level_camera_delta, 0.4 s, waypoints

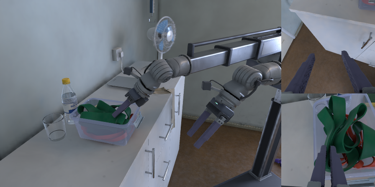R -95 393 655, -66 74 14, 43 22 87, 8. L 163 404 517, -60 79 -15, -8 13 99, 60. Camera 529, -1 43 90, 100 2 0

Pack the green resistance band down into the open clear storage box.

R501500504505498499496 L500500500500500500500
